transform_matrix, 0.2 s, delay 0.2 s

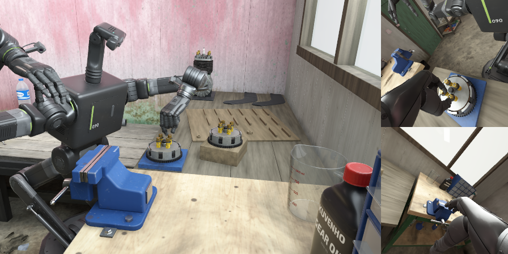R 330 -378 303, 34 0 -94, 94 1 34, 96, tips 15 -12 123, 21 106 124, 4 106 125, -13 107 122, -28 104 102. L 449 19 117, 0 0 -100, 27 96 0, 6, tips 16 -32 123, 16 -63 125, 7 -45 63, -10 -43 56, -22 -42 51. Base. Camera 1056 -906 541, -46 82 -34, 87 50 2
right matrix: -0.005 0.939 0.345 0.330 1.000 0.005 0.001 -0.378 -0.001 0.345 -0.939 0.303; gripper: 0.096; thumb: 0.015 -0.012 0.123; index: 0.021 0.106 0.124; middle: 0.004 0.106 0.125; ring: -0.013 0.107 0.122; little: -0.028 0.104 0.102
left matrix: -0.964 0.265 -0.004 0.449 0.265 0.964 0.003 0.019 0.005 0.001 -1.000 0.117; gripper: 0.006; thumb: 0.016 -0.032 0.123; index: 0.016 -0.063 0.125; middle: 0.007 -0.045 0.063; ring: -0.010 -0.043 0.056; little: -0.022 -0.042 0.051
base: 0.000 0.000 0.000

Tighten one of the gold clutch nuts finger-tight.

right matrix: -0.005 0.939 0.345 0.329 1.000 0.006 0.000 -0.378 -0.002 0.345 -0.939 0.303
left matrix: -0.937 -0.350 0.000 0.453 -0.350 0.937 0.002 0.008 -0.001 0.002 -1.000 0.123; gripper: 0.007; thumb: 0.015 -0.031 0.124; index: 0.015 -0.062 0.125; middle: 0.007 -0.042 0.071; ring: -0.010 -0.039 0.063; little: -0.021 -0.039 0.058
